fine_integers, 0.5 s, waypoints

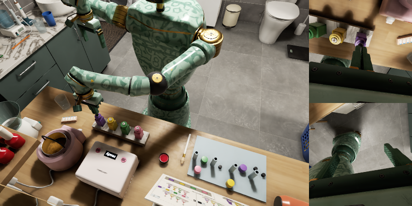R 289 -281 284, 0 0 -100, 0 -100 0, 110. L 549 -84 135, 0 1 -100, 21 -98 -1, 3. Base. Camera 792 431 805, -50 -36 -79, -54 84 -4
28890,-28138,28414,-31415,-4,23,11000,54938,-8360,13529,-31165,-3324,-50,315,0,0,0

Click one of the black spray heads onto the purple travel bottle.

28887,-28144,28411,-31417,-4,15,11000,54918,-8341,12691,-31166,-3317,-70,658,25,-16,-2
